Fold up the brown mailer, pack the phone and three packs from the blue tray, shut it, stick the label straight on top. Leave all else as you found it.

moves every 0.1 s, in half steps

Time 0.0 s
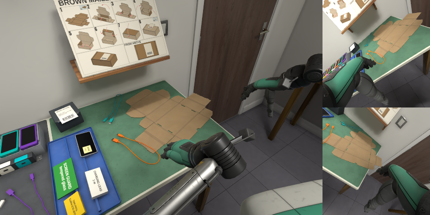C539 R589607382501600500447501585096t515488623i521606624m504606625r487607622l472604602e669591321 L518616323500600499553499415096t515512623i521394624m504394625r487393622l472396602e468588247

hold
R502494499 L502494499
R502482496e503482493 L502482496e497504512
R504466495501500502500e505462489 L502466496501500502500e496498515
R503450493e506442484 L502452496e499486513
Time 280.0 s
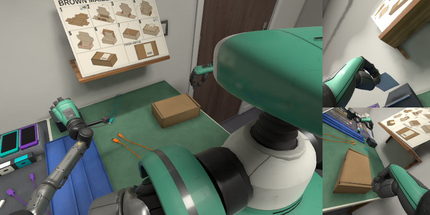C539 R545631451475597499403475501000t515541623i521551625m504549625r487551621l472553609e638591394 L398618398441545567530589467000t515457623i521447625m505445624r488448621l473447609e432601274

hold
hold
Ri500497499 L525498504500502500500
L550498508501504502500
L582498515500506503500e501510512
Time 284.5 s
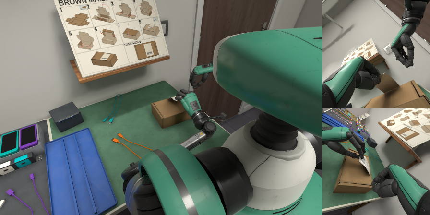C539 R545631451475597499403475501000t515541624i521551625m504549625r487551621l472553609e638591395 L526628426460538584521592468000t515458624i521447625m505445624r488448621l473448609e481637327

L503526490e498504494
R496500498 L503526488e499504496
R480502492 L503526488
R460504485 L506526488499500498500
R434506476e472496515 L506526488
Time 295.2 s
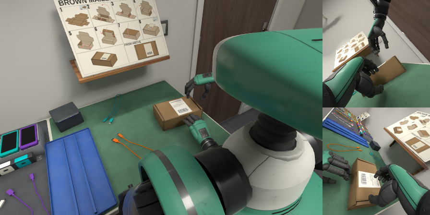C539 R542628428475597501403475506053t514512624i522581626m503581626r487580621l473583609e650586387 L537650399470558576522582447041t515481624i521425625m504425625r488425622l473422609e479646312

R540468552t501501500m501500499 L505496469
R537472545 L502500472
R528476536 L502498479
R519486523 L503500488
R507494510
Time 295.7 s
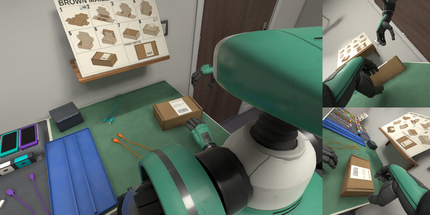C539 R550622438475597501403475505053t514513624i521580625m504581625r487581621l473583609e650585387 L537650394470558576522582447041t515481624i521425625m504425625r488425622l473422609e479646309

R501498502
L499498498
hold
hold
hold
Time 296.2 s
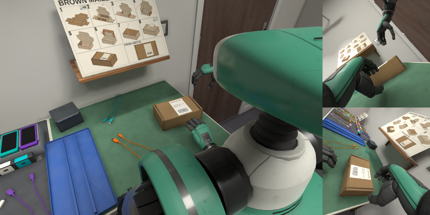C539 R550622438475597501403475505053t514513624i521580625m504581625r487581621l473583609e650585387 L537650393470558576522582447041t515481624i521425625m504425625r488425622l473422609e479646309

hold
hold
hold
hold
hold
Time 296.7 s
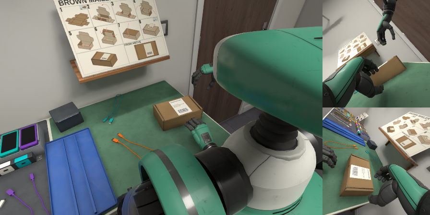C539 R550622438475597501403475505053t514513624i521580625m504581625r487581621l473583609e650585387 L537650393470558576522582447041t515481624i521425625m504425625r488425622l473422609e479646309

done
